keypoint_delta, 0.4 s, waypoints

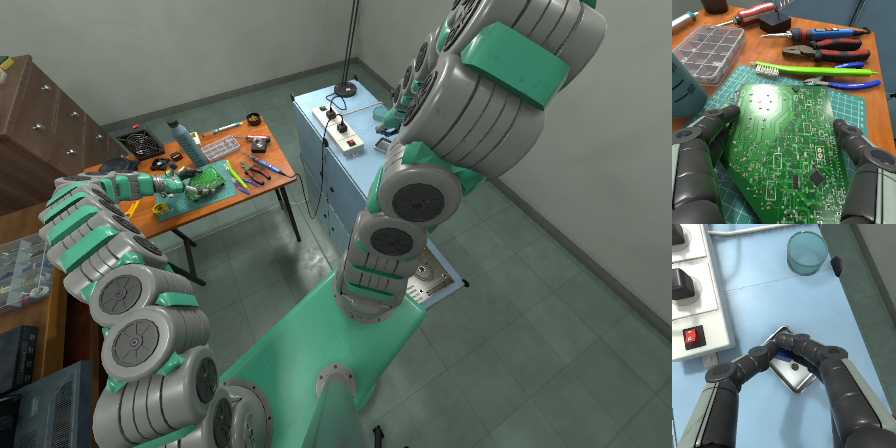R 189 542 704, -5 84 54, 97 -10 24, 3, tips 0 -13 145, 12 -1 143, -12 15 146. L -528 699 597, 58 59 57, 70 1 -72, 102, tips 0 62 145, 12 -55 147, -12 -58 147. Camera 1474, 0 87 50, 100 0 0

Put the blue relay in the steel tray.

R502522500505499501496500499t500508496i500500500m500486494 L500500500497499503503499497t500500500i500499500m500499501
